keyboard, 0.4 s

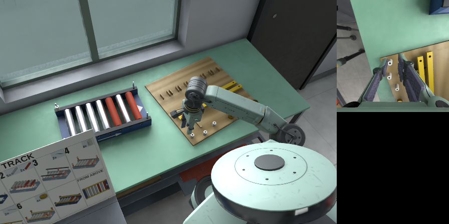R 134 996 634, -1 100 0, -33 0 94, 26. Base. Camera 1083, 4 81 58, 100 -5 0

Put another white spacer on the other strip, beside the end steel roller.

> d18 f28 s1
